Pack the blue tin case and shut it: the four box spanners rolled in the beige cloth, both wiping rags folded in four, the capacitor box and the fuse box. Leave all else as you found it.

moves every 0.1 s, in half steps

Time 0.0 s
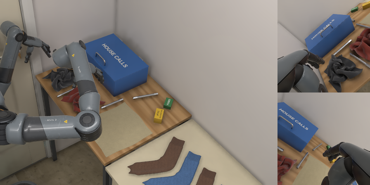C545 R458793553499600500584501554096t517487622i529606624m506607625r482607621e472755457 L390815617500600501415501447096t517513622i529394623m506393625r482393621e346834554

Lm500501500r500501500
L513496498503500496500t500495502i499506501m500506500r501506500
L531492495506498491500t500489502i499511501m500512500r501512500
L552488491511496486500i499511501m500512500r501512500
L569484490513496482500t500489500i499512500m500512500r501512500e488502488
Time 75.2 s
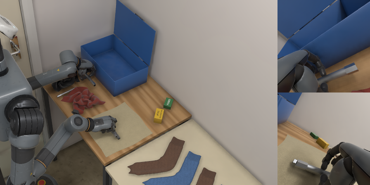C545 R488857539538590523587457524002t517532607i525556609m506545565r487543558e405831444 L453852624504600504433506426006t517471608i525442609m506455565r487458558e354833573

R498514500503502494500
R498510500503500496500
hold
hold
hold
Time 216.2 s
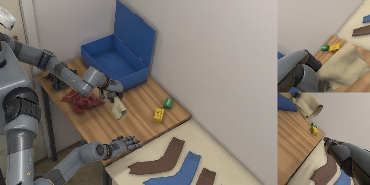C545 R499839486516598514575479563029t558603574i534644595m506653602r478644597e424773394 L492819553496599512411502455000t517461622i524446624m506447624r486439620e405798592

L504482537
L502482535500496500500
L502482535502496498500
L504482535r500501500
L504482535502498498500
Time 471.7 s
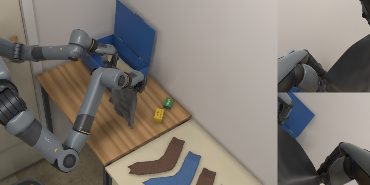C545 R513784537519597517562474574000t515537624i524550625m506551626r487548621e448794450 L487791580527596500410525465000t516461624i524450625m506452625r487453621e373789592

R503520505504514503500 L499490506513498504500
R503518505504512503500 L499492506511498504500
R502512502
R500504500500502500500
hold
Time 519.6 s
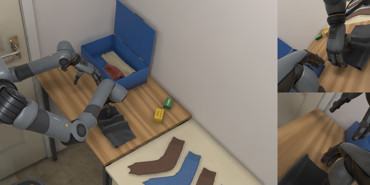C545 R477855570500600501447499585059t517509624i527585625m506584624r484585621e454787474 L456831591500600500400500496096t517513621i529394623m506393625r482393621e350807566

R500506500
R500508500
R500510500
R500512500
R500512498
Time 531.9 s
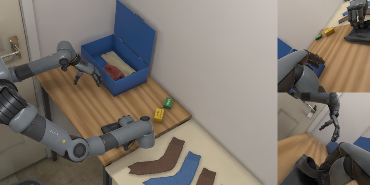C545 R499850534474587541454451574000t515536623i524549625m506550625r487547621e457787456 L456831591500600500400500496096t517513621i529394623m506393625r482393621e350807566

R504510491504500503500
R504514489504500503500
R506516489504500503500
R506514491504500503500
R503512492
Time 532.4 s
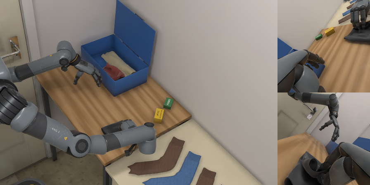C545 R501854532472585545455447572000t515536623i524549625m506550625r487547621e459785460 L456831591500600500400500496096t517513621i529394623m506393625r482393621e350807566

R503510494
R501506496500500500500
hold
hold
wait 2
R502500498
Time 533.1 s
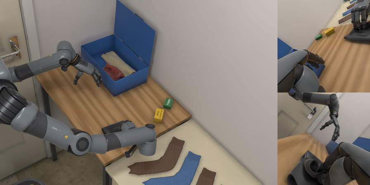C545 R501855531472585545455447572000t515536623i524549625m506550625r487547621e460785462 L456831591500600500400500496096t517513621i529394623m506393625r482393621e350807566

hold
hold
hold
R498500502t505527488i499483492m500491495r500501500
R497498504t504516494i500496498m500500498r499508501
R497496504t502498499i501510501m500513500r498520502
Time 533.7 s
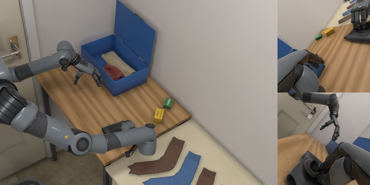C545 R501855531472585545455447572000t515537623i524551625m506552624r487551621e460785462 L456831591500600500400500496096t517513621i529394623m506393625r482393621e350807566

R497496504t502487500i502519500m500517500r498520500
R497498506t502484501i502518500m500516500
R497498506i501515499m500510500r499507499
R497496506t500495501i501506500
R495496503i500501500
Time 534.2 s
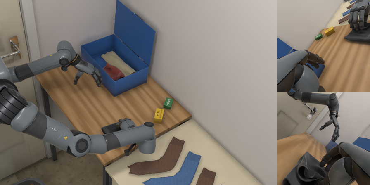C545 R500854533472585545455447572032t517522624i526571625m506570624r485570621e459785461 L456831591500600500400500496096t517513621i529394623m506393625r482393621e350807566

R495496503
R497496504
hold
hold
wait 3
R498498502
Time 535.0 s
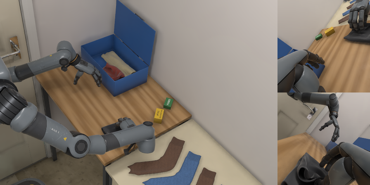C545 R500853533472585545455447572031t517523624i526570625m506570624r485570621e458786460 L456831591500600500400500496096t517513621i529394623m506393625r482393621e350807566

hold
hold
hold
R503500494
R508500487498500498500
R513498482494500497500
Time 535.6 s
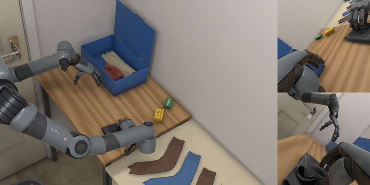C545 R501853532473586544454449573031t517523624i526570625m506570624r485570621e459786459 L456831591500600500400500496096t517513621i529394623m506393625r482393621e350807566

R514498478494500497500
R514498476495500495500
R515498474493500495500
R515498474492500497500
R514498476492500497500e510488488
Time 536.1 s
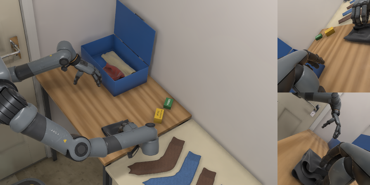C545 R505853525476589538453455576031t517523624i526570625m506570624r485570621e460785456 L456831591500600500400500496096t517513621i529394623m506393625r482393621e350807566

R516496476493500495500e509490485
R516496476493500495500e507494485
R514496476492500497500
R514492478492500497500
R514486480491502494500
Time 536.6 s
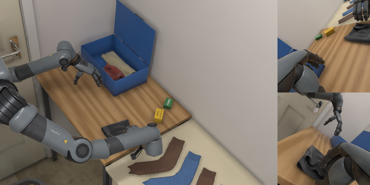C545 R509852518480593531451463579031t517523624i526570625m506570624r485570621e461783452 L456831591500600500400500496096t517513621i529394623m506393625r482393621e350807566

R511482484489506492500
R510478488489508492500
R510474490489508494500
R512474492489510494500
R511474494487512494500
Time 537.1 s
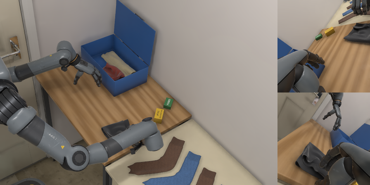C545 R512846515488596523455474585031t517523624i526570625m506570624r485570621e460782442 L456831591500600500400500496096t517513621i529394623m506393625r482393621e350807566

R509472497487514494500
R508472501487514494500
R506472501487516496500
R506472503489516496500
R506476503491512494500
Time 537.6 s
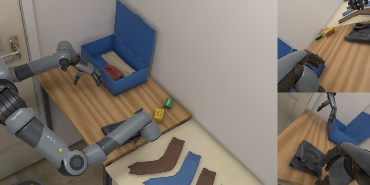C545 R515838515496599511468488594031t517523624i526570625m506570624r485570621e459781435 L456831591500600500400500496096t517513621i529394623m506393625r482393621e350807566

R504482501492510497500
R502492500
hold
hold
hold
hold
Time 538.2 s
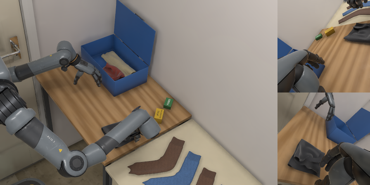C545 R516836515497600509471491595031t517523624i526570625m506570624r485570621e459780434 L456831591500600500400500496096t517513621i529394623m506393625r482393621e350807566

R494500509494496497500t500496500i500505500m500505500r500505500
R486502520489490494500
R480502531487484494500
R475504536483482493500
R473506540481480493500
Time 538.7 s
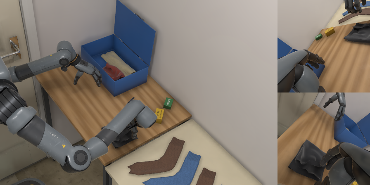C545 R511837521502600496459504591039t517519624i526575625m506575624r485575621e461779439 L456831591500600500400500496096t517513621i529394623m506393625r482393621e350807566

R473506540483480493500
R475510536487486494500
R475516536491492494500
R478520533496496497500
R480524531
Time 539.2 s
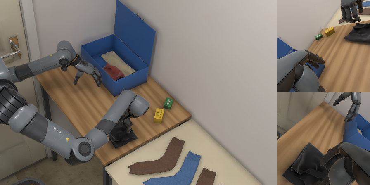C545 R505841530507599488450514586040t517519624i526575625m506575624r485575621e463780448 L456831591500600500400500496096t517513621i529394623m506393625r482393621e350807566

R486532524
R489538518500500500500
R492542511
R497540504
R500534500
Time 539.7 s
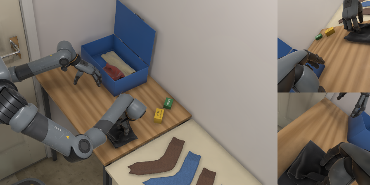C545 R502852534507599488450514586040t517519624i526575625m506575624r485575621e461783453 L456831591500600500400500496096t517513621i529394623m506393625r482393621e350807566

R500526500
R498514500
hold
R500500500
hold
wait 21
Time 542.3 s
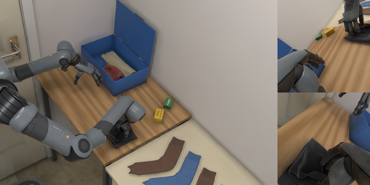C545 R502855534507599488450514586040t517519624i526575625m506575624r485575621e461784454 L456831591500600500400500496096t517513621i529394623m506393625r482393621e350807566

R503500496
R503502494
R506502491
R508502487
R509500485
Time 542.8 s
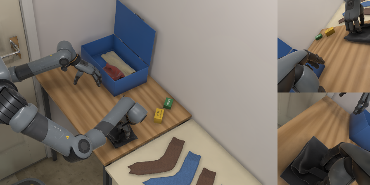C545 R504855532507599488450514586040t517519624i526575625m506575624r485575621e461783453 L456831591500600500400500496096t517513621i529394623m506393625r482393621e350807566

R509500485
R509500485
R509500485
R509500485
R508500487
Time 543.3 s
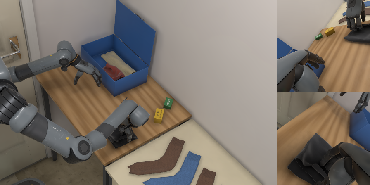C545 R506855528507599488451514586040t517519624i526575625m506575624r485575621e461783451 L456831591500600500400500496096t517513621i529394623m506393625r482393621e350807566

R508500487
R508500487
R507500485
R507500485
R509498485
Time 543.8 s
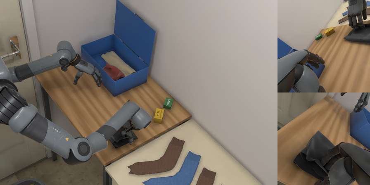C545 R508855524507599488450514586040t517519624i526575625m506575624r485575621e461782450 L456831591500600500400500496096t517513621i529394623m506393625r482393621e350807566

R510498488
R508500489
R505500493
hold
hold
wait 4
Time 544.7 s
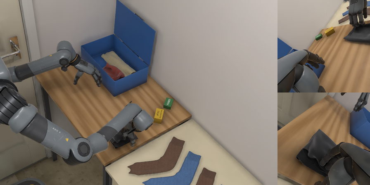C545 R510855522507599488450514586040t517519624i526575625m506575624r485575621e462782449 L456831591500600500400500496096t517513621i529394623m506393625r482393621e350807566

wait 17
R501500496
R503500494
R503502494
R503502494
R505502493
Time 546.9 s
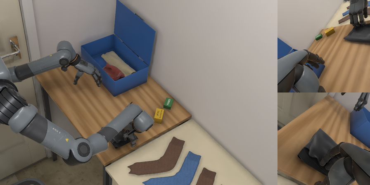C545 R511855521507599488450514586040t517519624i526575625m506575624r485575621e462782448 L456831591500600500400500496096t517513621i529394623m506393625r482393621e350807566

R505502493
R503502494
R503504494
R503506494
hold
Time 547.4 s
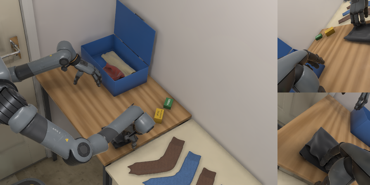C545 R512856520507599488450514586040t517519624i526575625m506575624r485575621e462782448 L456831591500600500400500496096t517513621i529394623m506393625r482393621e350807566

hold
hold
R500494498
R503482496
R507468495502504500500
R509460495504508501500
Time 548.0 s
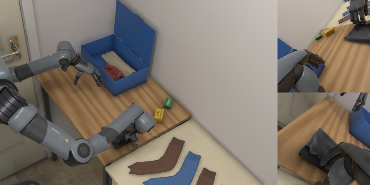C545 R513853519507599489451513586040t517519624i526575625m506575624r485575621e462781446 L456831591500600500400500496096t517513621i529394623m506393625r482393621e350807566

R511458496506514503500e506486479
R513460498508518503500
R516460499509520504500
R516460499509520504500
R516458499508520503500
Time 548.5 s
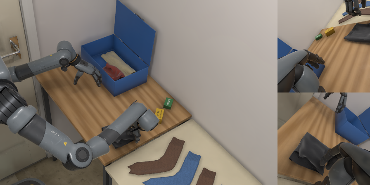C545 R516841518503600495466506594040t517519624i526575625m506575624r485575621e462778440 L456831591500600500400500496096t517513621i529394623m506393625r482393621e350806565

R514460499508520503500
R513468498508516503500
R508478499506512503500
R504488501
R502496500
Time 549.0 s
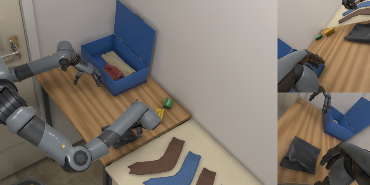C545 R519834518500600500479500598040t517519624i526575625m506575624r485575621e462778437 L456831591500600500400500496096t517513621i529394623m506393625r482393621e350806565

hold
hold
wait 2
L510502490500508500500t500488502i499509501m500505500r500505500e501498516
L521504475500516500500t500482502i499514501m500510500r501510500e502494533
L529508464500522500500t500481502i499515501m500512500r501512500e513492529
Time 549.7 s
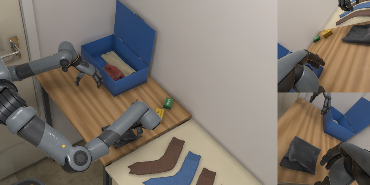C545 R519834518500600500479500598040t517519624i526575625m506575624r485575621e462778437 L458832588500600500400500502088t517504623i528403625m506397625r482398621e351806569

L536508458500526500500t500485501i499513500m500512500r501512500
L539508452500528498500t500487500i499513500m500512500r501512500
L539510452500530498500t500489500i499512500m500512500r501512500
L539510452498530500500t500495500i500505500m500512500r501512500
L541508452498528500500t500497500i500505500m500511500r501511500
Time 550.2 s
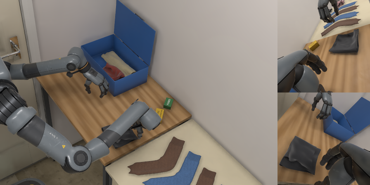C545 R519834518500600500479500598040t517519624i526575625m506575624r485575621e462778437 L468834575500600500404500529049t517485624i526421625m506416625r484417621e359803573

L541508452500528498500t500498500m500505500r500505500e538480525
L539510454500530498500t500501500i500501500m500500499r500504500e537476531
L534512459498530500500t500494499i500504499m500501499e541480519
L531514463496530499500t500499500i500501500m500502500
R500498500 L531514463496532497500t500496499i500502500m500502500
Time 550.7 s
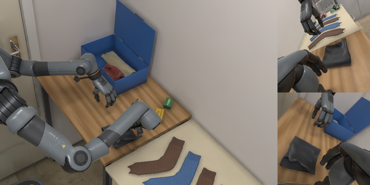C545 R519834518500600500479500598040t517519624i526575625m506575624r485575621e462778437 L478838563500600500416500554041t517481623i526425624m506422624r485424621e371798578

L531514463499532496500t500492499i500505500m500503500e543476512
L529514464498530498500t500501500i500499500m500501500e543468520
L528514466498530498500i500498500e547464519
L530516467496530497500e553462509
L530518467496530497500e556464494
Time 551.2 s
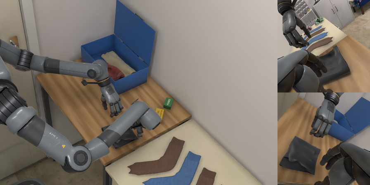C545 R519833518500600500479500598040t517519624i526575625m506575624r485575621e462778437 L487842554501600498436502577041t517481623i526424624m506424624r485424621e384789581

L528524468498530498500
L524530470498528498500
L514532480498522498500
L506530489500514500500
L501518496500506500500
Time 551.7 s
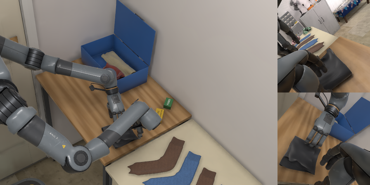C545 R519834518500600500479500598040t517519624i526575625m506575624r485575621e462778437 L492850548501600497455503589041t517482623i526424624m506424624r485424621e397782574

hold
hold
hold
L500504500
L500508500
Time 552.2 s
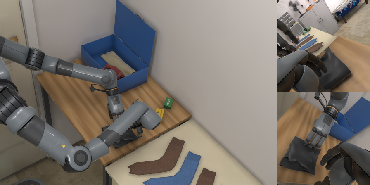C545 R519834518500600500479500598040t517519624i526575625m506575624r485575621e462778437 L492851548502600497456504590041t517482623i526424624m506424624r485424621e398782573

L500512498
L500514498
L500514500
L500514500
L500514498
